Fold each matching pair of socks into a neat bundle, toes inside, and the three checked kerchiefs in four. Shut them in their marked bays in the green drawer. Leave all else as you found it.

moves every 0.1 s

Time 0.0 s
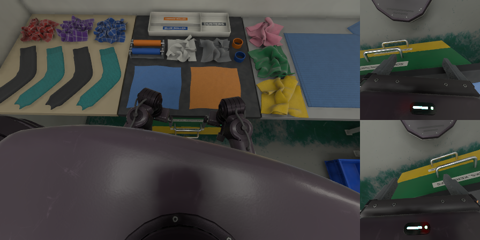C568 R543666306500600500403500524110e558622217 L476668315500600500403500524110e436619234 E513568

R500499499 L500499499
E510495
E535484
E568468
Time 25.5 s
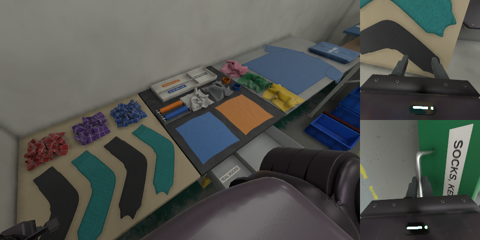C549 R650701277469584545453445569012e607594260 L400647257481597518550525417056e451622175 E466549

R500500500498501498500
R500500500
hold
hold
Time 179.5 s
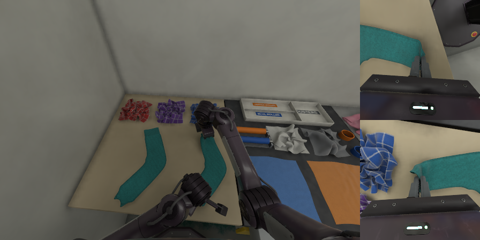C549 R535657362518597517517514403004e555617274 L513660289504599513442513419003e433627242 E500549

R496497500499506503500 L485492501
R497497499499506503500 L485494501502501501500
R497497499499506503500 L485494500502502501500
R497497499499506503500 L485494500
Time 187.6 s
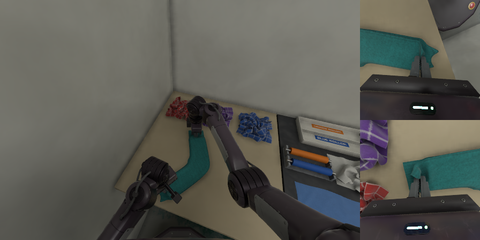C549 R522665368507600502497502400003e548609284 L486665299506600504422507438003e435626222 E500549

hold
R501499499
hold
R501499500500500500533 L500500499500500500539
R500498501 L498499498
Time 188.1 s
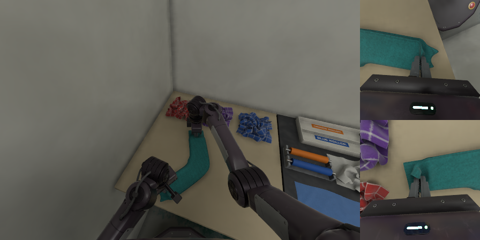C549 R523665368507600502497503400003e548609284 L486665299506600504422507438003e435626222 E500549

R500498502 L497499496
R500498502 L496498495
R501498503 L496498496
R501497503 L496498496
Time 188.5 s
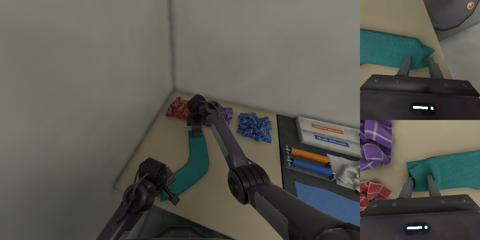C549 R523664370507600502497503400037e548608286 L484664298506600504422507438042e434625220 E500549

R501496503 L496498496
R500491502502500499500 L497494496
R500486502504500498500 L497490496
R501484501505500497500 L497488496
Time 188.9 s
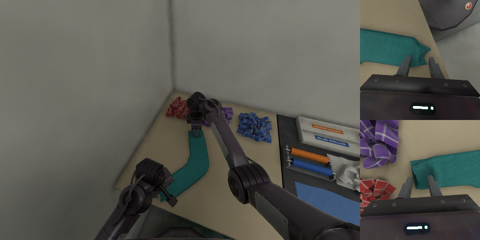C549 R523660372509599506497506400036e549607286 L483661296506600504422507438042e433625219 E500549

R501485501504500498500 L497489497
R500491501502500499500
R500497500 L500498499
hold
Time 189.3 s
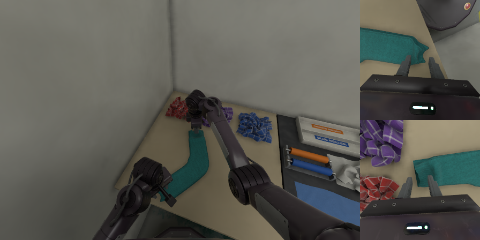C549 R523657372510599509497509400036e549608286 L482659296506600504422507438042e433625218 E500549

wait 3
R500499498
hold
hold
L500500500500500500505
L501504499
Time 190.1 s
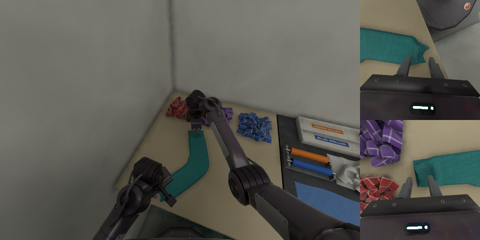C549 R523657372510599509497509400036e549608285 L482659296506600504422507438042e433625219 E500549

L502508499501501500500
L502510499
L502510498500501500500
L502509498
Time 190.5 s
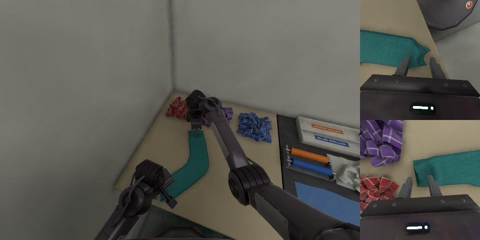C549 R523657372510599509497509400036e549608285 L483663296506600504421507439047e432625218 E500549

L501507499
L500507499
L500506499
L500503499
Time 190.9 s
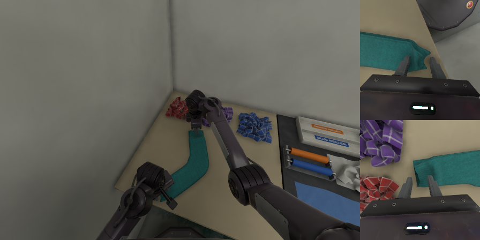C549 R523657372510599509497509400036e549608286 L483666296506600504421507440047e433625217 E500549

hold
hold
L500501499500500501497
hold
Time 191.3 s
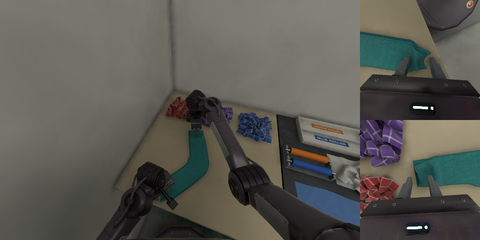C549 R523657372510599509497509400036e549608286 L483666296505600505421507440047e432625218 E500549

hold
hold
hold
hold
L500501499500501500497
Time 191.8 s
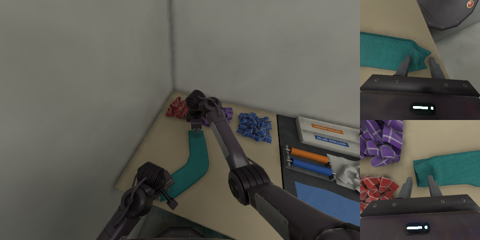C549 R523657372510599509497509400036e549608286 L483666296506600505421507440044e432625218 E500549

hold
L499501498499500500497
hold
L499501498500500501497
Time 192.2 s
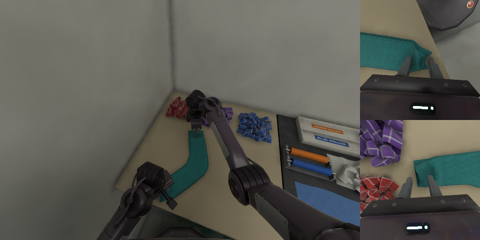C549 R523657372510599509497509400036e549608286 L483666296506600504420508440039e433625217 E500549

L499501498500500501500
L499501499500500500497
hold
L500501498499500501497
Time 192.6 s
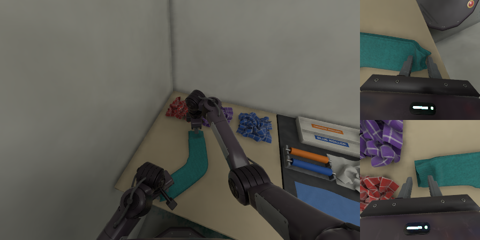C549 R523657372510599509497509400036e549608286 L483666296506600505420508440034e433624217 E500549

hold
R500499499 L499501499500500501497
hold
L499502498500500500497
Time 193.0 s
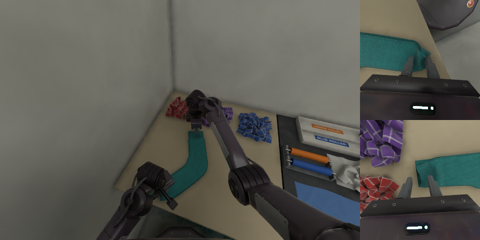C549 R523657372510599509497509400036e549608285 L483666296506600505420508440028e432625217 E500549

hold
L499501498499499501497
R500499499
L499502499499500500497
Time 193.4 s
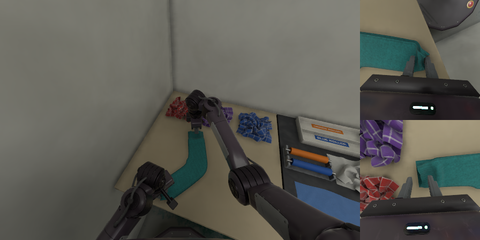C549 R523657372510599509497509400036e549608285 L483666296506600505421507440023e432625218 E500549

hold
L499502498500500501497
hold
L499502498500500501497
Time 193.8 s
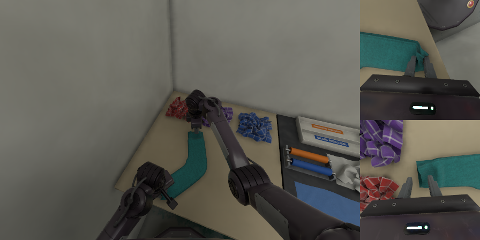C549 R523657372510599509497509400036e549608286 L483666296506600505421508440019e432625217 E500549

hold
L499502498499500500497
hold
L499502498499500501497
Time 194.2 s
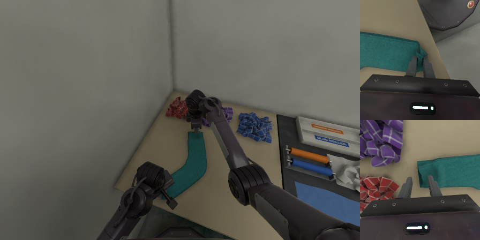C549 R523657372510599509497509400036e549608286 L483666296506600505421508440014e433625217 E500549

hold
L499502498500500501497
hold
L499502498499500500497
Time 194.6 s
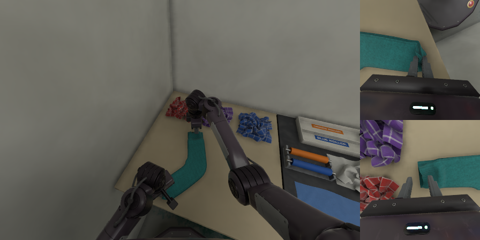C549 R523657372510599509497509400036e549608285 L483666296506600505421508440009e432625218 E500549

hold
L499502498
L499502498500500501500
hold
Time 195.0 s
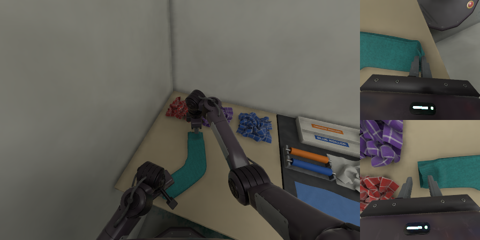C549 R523657372510599509497509400036e549608286 L483666296506600505421508440005e432625217 E500549

hold
L499502498499500500497
Le497501505
Le490501511
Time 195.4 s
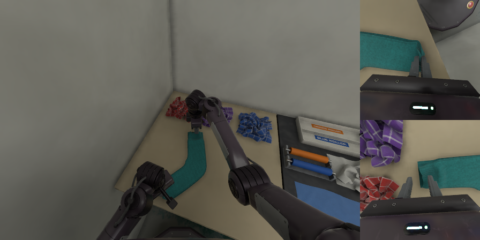C549 R523657372510599509497509400036e549608286 L483666296506600504421508440004e432625218 E500549

L499502498500500501506e488501514
L499502498500500501506e489501515
Le490500516
Le491500518
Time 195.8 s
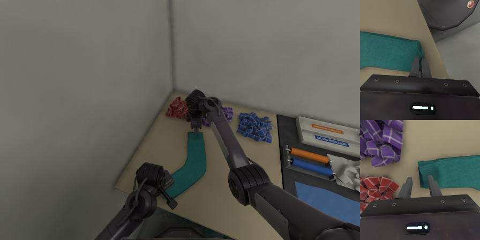C549 R523657372510599509497509400036e549608286 L483666296506600505421508440004e426625224 E500549

Le492500520
Le492500521
Le493500522
Le493499523
